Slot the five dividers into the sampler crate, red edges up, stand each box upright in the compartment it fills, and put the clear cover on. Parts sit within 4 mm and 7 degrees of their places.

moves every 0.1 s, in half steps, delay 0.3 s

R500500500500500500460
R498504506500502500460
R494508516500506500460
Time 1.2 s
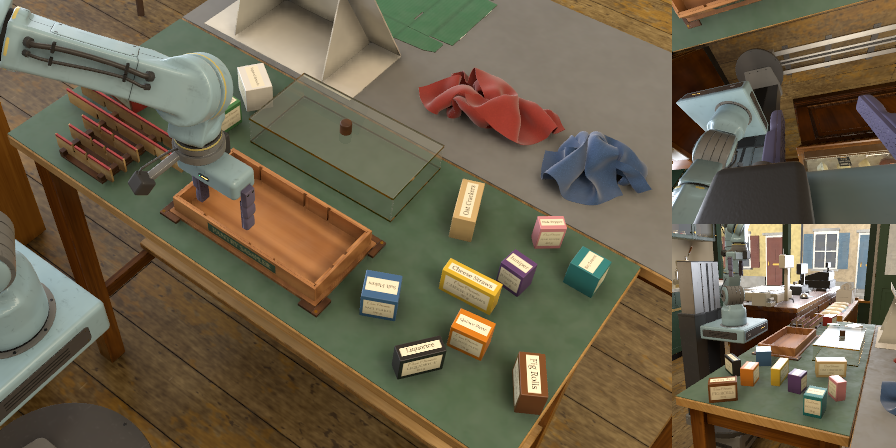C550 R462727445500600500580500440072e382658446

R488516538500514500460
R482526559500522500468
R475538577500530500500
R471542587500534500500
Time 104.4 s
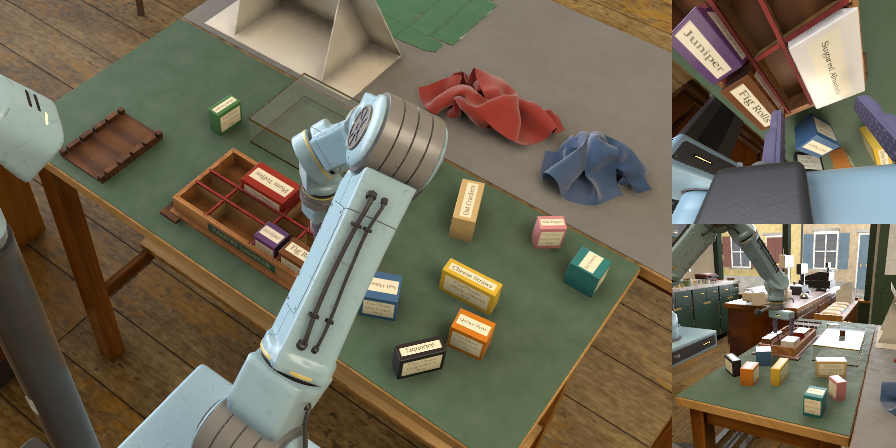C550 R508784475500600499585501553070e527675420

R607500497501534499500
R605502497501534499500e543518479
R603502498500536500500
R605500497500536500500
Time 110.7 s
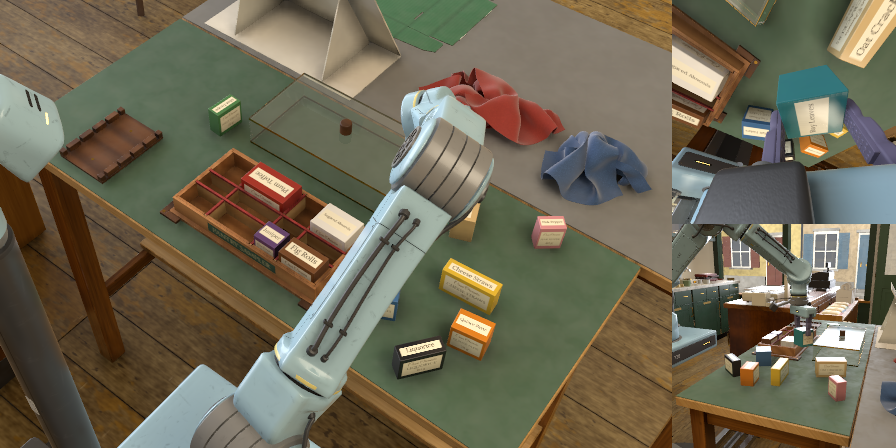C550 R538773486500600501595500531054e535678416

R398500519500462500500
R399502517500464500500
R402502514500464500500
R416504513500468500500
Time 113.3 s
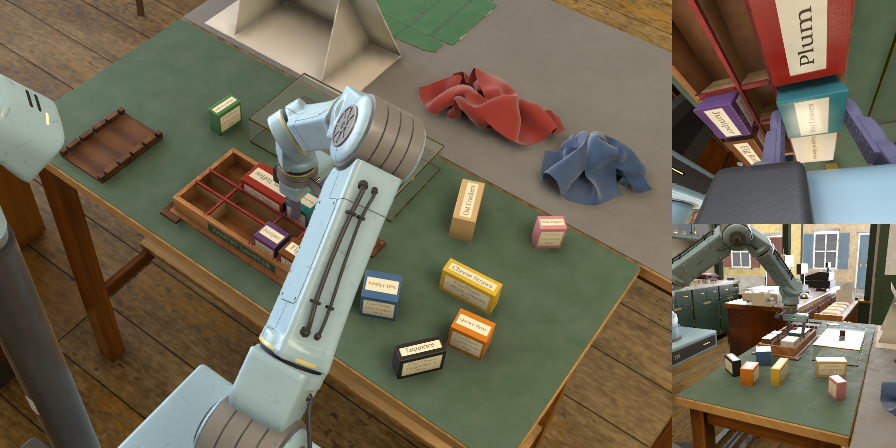C550 R493792493500600499561501579054e519688437

hold
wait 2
R500502500500500500510
R500502500500500500508
hold
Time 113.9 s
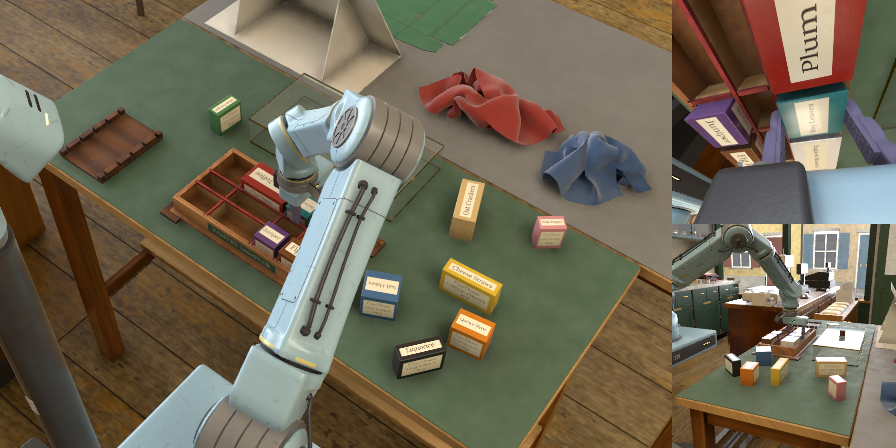C550 R492793493499600499561501579054e519689437

hold
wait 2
R499484499
R501468499
R514458496499504499500
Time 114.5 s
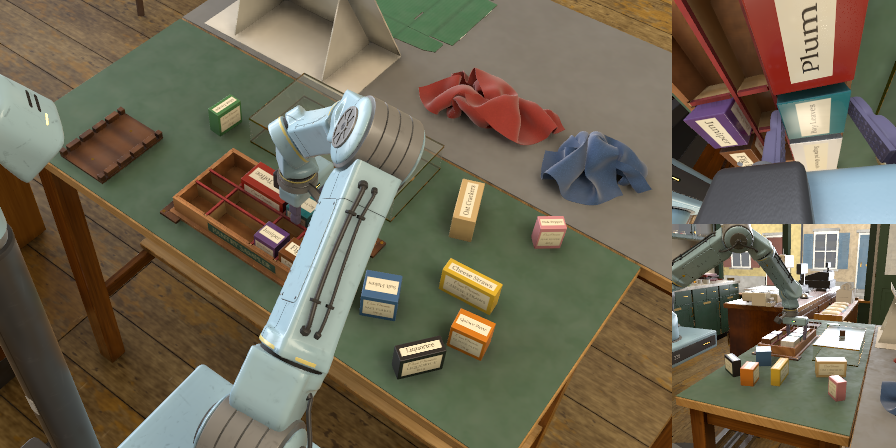C550 R492793493499600499561501579063e519689437

R534458498499508499500
R565470499500514500500
R592484499500520500500
R605496497500524500500
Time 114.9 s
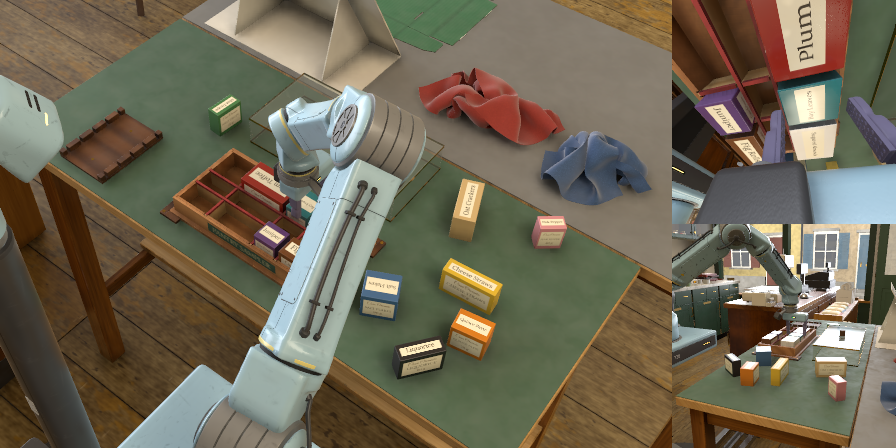C550 R496786493500600499564501577063e520684433

R605500497500524500500
R609502498501522499500e550514477
R612502498501524499500
R607500497500524500500
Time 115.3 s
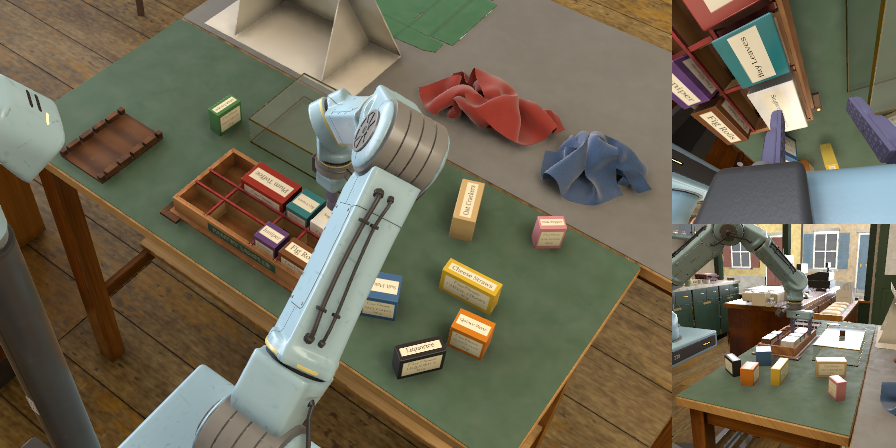C550 R517783492500600499576501566063e529684428

R606500498500524500500
R609502498500524500500
R607500497500524500500
R607500497501524499500
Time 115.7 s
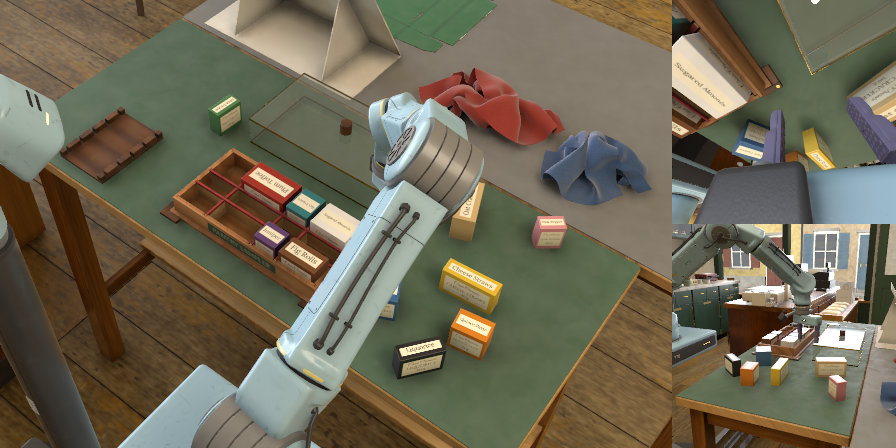C550 R541784492500600499586500551063e539688424

R609500498501524499500
R609502498500524500500
R606502498500522500500
R606500498501522499500e531552501
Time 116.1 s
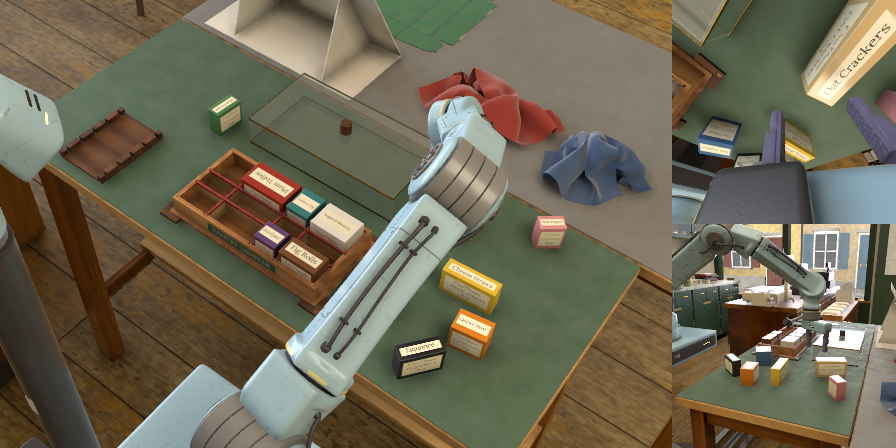C550 R565784491500600500594500534063e546694421

R602500497500522497500e527556505
R585500498500520500500
R567500500500516500500
R547502499500510500500
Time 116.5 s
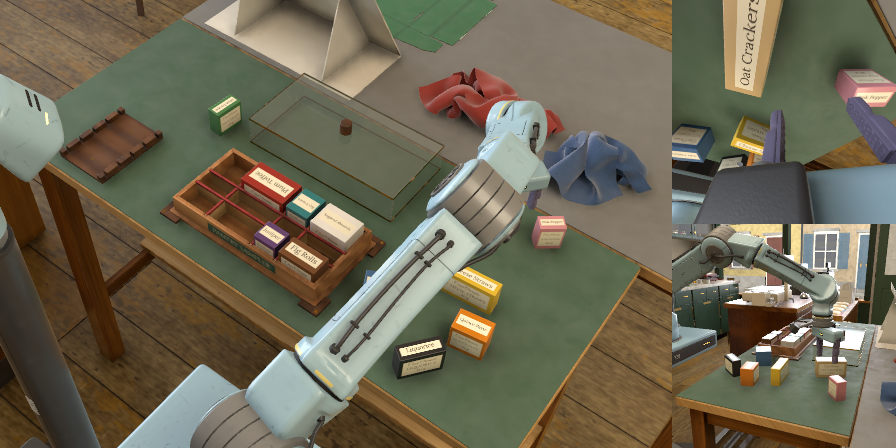C550 R586784491500600500598500520063e553706422

R527502500500506500500
R511500499
hold
hold
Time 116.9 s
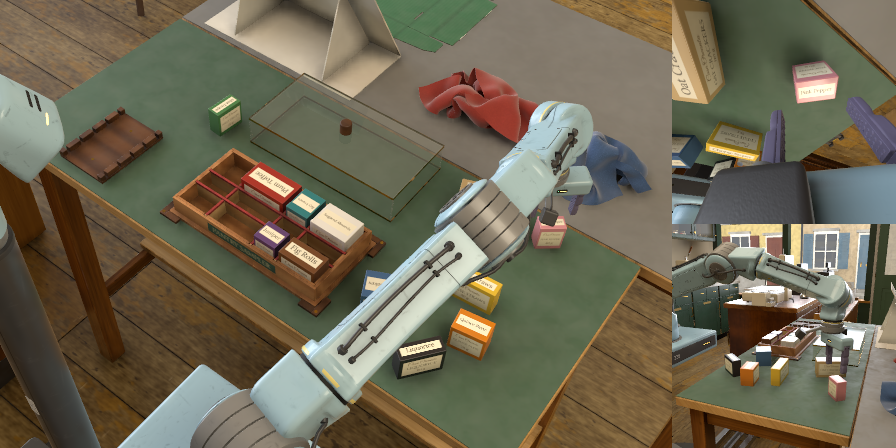C550 R599784491500600499600500509063e555714425

hold
hold
R502512504501504499500
R505528507501506499500
R505540507500504500500
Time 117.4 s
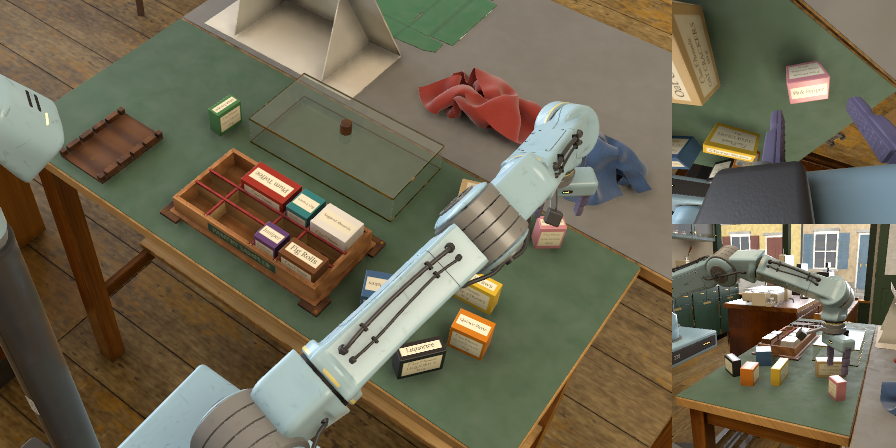C550 R599784491500600499600500509063e555715425

R504544504500504500500
R503538503
R503530500500500500460
R504514501500500500460
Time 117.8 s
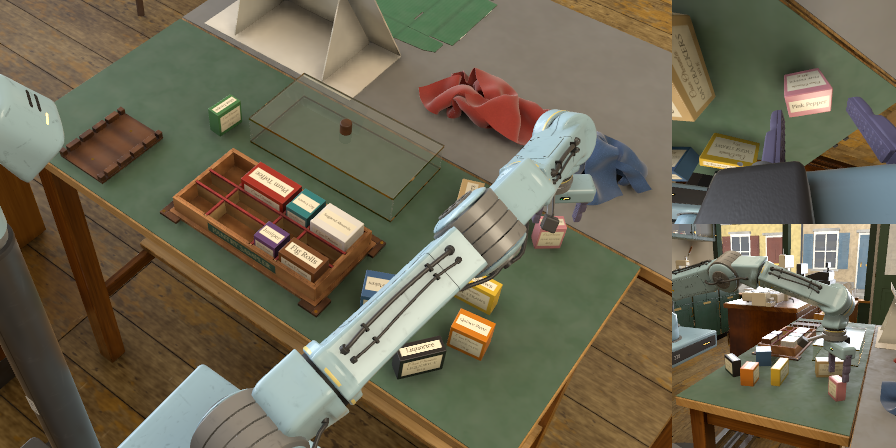C550 R600792492501600500600499505063e555720426

R506504500500500500460
R503500500500500500460
R500500500500500500490
R500500500500500500490
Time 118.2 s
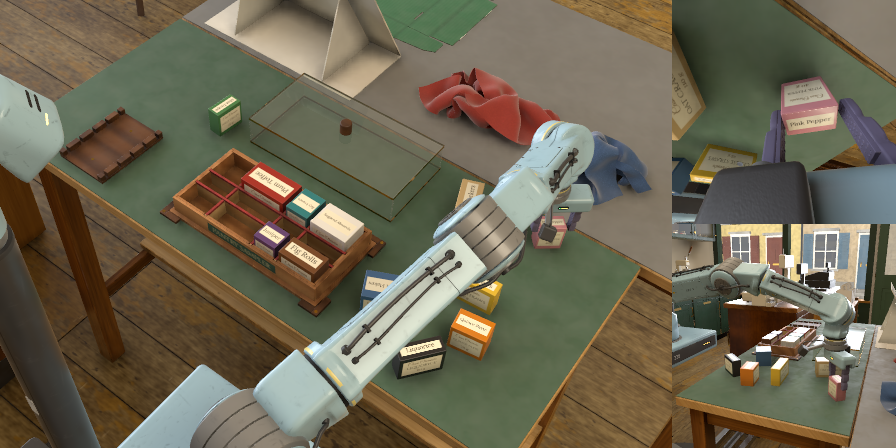C550 R601796492501600500600499505048e556723427

R500500500500500500490
hold
hold
hold
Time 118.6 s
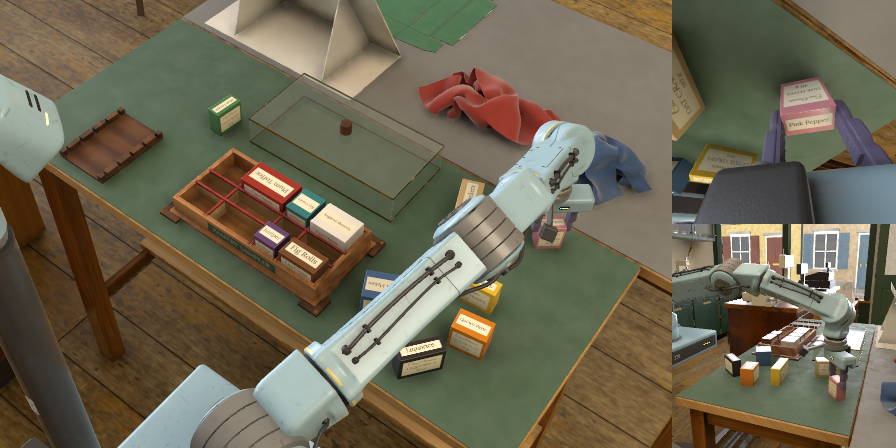C550 R601796492501600500600499505046e556723427

hold
R500484500
R500464500
R500434500
R497414500
R480414501500504500500
R456430501500508500500
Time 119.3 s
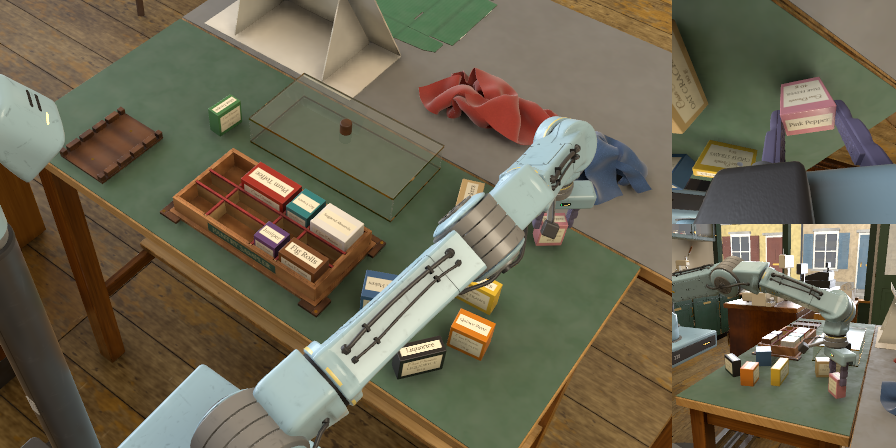C550 R601790492501600500600499505046e555719427

R429458501499512499500
R409482500499514499500e477424477
R398494503500516500500
R397498502501518501500
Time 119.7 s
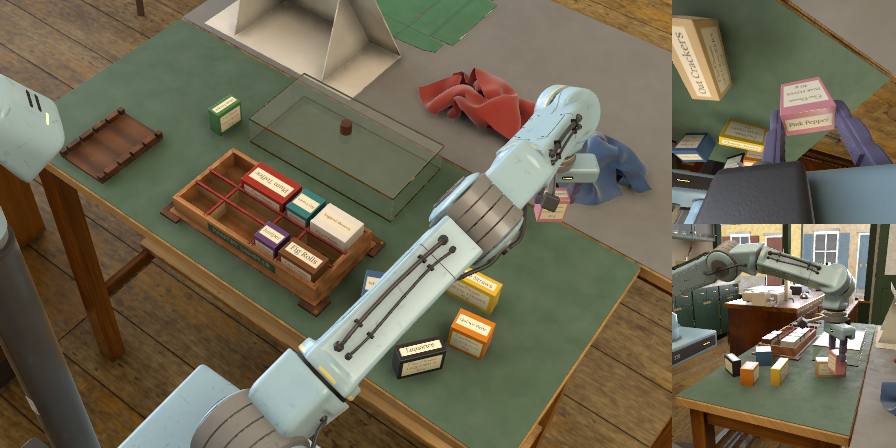C550 R595774492501600500600499500046e550704424

R394502502500518500500
R394502502500518500500
R395502500499518501500
R394502499499518501500
